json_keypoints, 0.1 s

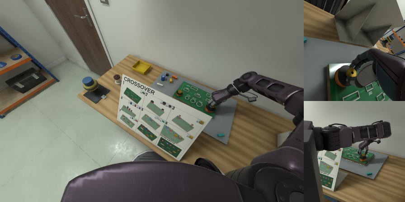R 421 -365 83, 0 0 -100, -20 98 0, 19, tips 12 22 104, 20 54 105, 6 54 105, -8 36 47, -18 35 43. Base. Camera 120 -4 604, 54 0 -84, 0 -100 0
{"arm": {"points": [420.9, -365.0, 203.0, 425.3, -384.0, 82.9, 417.3, -345.4, 83.0], "thumb": [12.4, 21.6, 104.3], "index": [20.2, 53.7, 105.0], "middle": [5.7, 53.6, 104.7], "ring": [-8.2, 35.6, 47.0], "little": [-18.2, 34.8, 42.6]}, "base": [0.0, 0.0, 0.000]}

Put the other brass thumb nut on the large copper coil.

{"arm": {"points": [420.5, -365.0, 196.3, 423.4, -376.6, 76.3, 418.5, -352.8, 76.3], "thumb": [13.1, 33.1, 101.2], "index": [19.5, 49.6, 104.0], "middle": [5.3, 46.7, 102.0], "ring": [-8.3, 35.8, 47.0], "little": [-17.6, 34.1, 43.1]}}
